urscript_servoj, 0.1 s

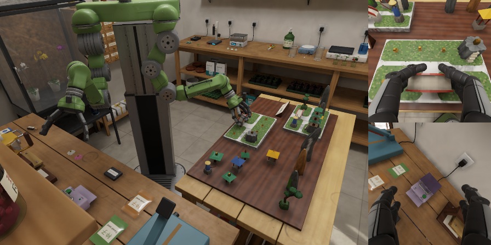R joints -11 -6 52 97 120 126 -152, 587 -163 300, 69 -13 -71, 20 -91 36, 126, tips 18 -74 147, 18 74 147, -18 74 147, -18 -74 147. L joints 95 -37 50 92 50 -86 75, 150 611 75, 36 55 -75, 83 -56 -2, 22, tips 18 24 145, 18 -13 143, -18 -48 147, -18 49 147. Torso joints 784. Base. Camera 1271 336 793, -83 -6 -55, -4 100 -5
servoj([-0.1971, -0.1003, 0.9121, 1.7013, 2.0999, 2.1942, -2.6503]) # right
rq_move(0) # right
set_thumb([0.018, -0.074, 0.147]) # right
set_index([0.018, 0.074, 0.147]) # right
set_middle([-0.018, 0.074, 0.147]) # right
set_ring([-0.018, -0.074, 0.147]) # right
servoj([1.6495, -0.6480, 0.8761, 1.6046, 0.8729, -1.4936, 1.3083]) # left
rq_move(211) # left
set_thumb([0.018, 0.024, 0.145]) # left
set_index([0.018, -0.013, 0.143]) # left
set_middle([-0.018, -0.048, 0.147]) # left
set_ring([-0.018, 0.049, 0.147]) # left
set_torso([0.784])
set_base([0.000, 0.000, 0.0000])

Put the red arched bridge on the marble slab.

servoj([1.6488, -0.6457, 0.8678, 1.6003, 0.8707, -1.4817, 1.3004]) # left
rq_move(212) # left
set_middle([-0.018, -0.032, 0.146]) # left
set_ring([-0.018, 0.032, 0.146]) # left
set_base([0.000, 0.000, -0.0003])
